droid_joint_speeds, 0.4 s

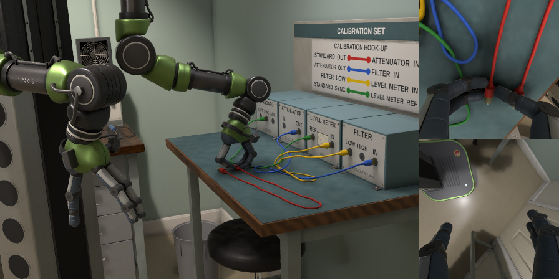R joints 5 -35 120 0 -112 0, 215 -232 927, 23 -2 -97, 97 -9 23, 126, tips 0 -75 146, 12 74 147, -12 74 147. L joints 34 -11 87 13 -113 25, 273 337 839, -3 5 -100, -54 -84 -3, 11, tips 0 16 127, 12 -10 130, -12 -15 130. Torso joints 816. Base. Camera 707 -903 1257, -37 90 -24, 93 37 -5

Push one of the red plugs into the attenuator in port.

[0.00, 0.00, 0.00, 0.00, 0.00, 0.00, 0.00, 0.000, 0.000, 0.000, 0.000, 0.000, 0.000, 0.000, 0.000, 0.000, -0.02, -0.06, 0.12, -0.04, -0.01, -0.05, 1.00, 0.000, -0.034, -0.022, 0.000, 0.025, -0.016, 0.000, 0.027, -0.015, 0.000, 0.000, 0.000, 0.000]
